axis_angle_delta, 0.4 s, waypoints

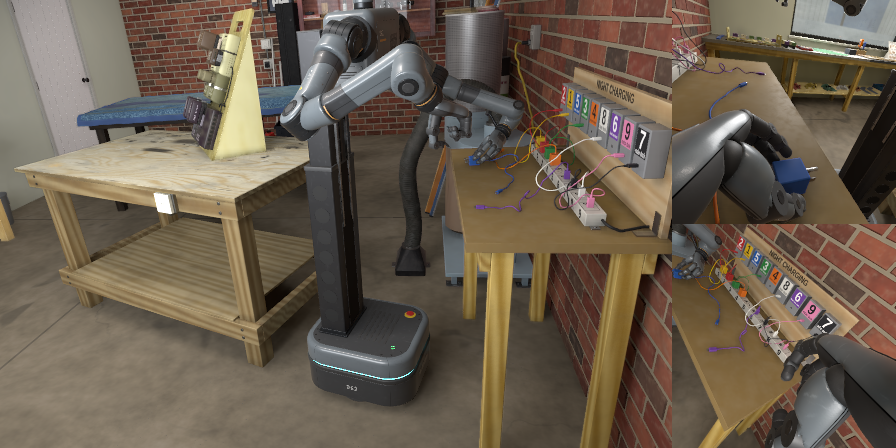R 421 -432 1140, 2 17 -99, 70 70 14, 20, tips 17 21 108, 26 71 109, 6 44 74, -13 40 66. L 363 353 889, -67 -23 -71, -30 95 -3, 45, tips 17 -16 124, 26 -77 125, 6 -77 125, -13 -40 67. Base. Camera 655 -1567 1438, -40 83 -39, 91 41 -8

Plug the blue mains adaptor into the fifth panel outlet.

right position: -0.1 0.0 0.0; thumb: 0.0 0.0 0.0; index: 0.0 0.0 0.0; middle: 0.0 0.0 0.0; ring: 0.0 0.0 0.0
left position: -0.1 0.0 -0.4; rotation: 0.57 -0.76 -0.31 0.1; thumb: 0.0 0.0 0.0; index: 0.0 0.0 0.0; ring: 0.0 0.0 0.0
base: 0.0 0.0 0.0
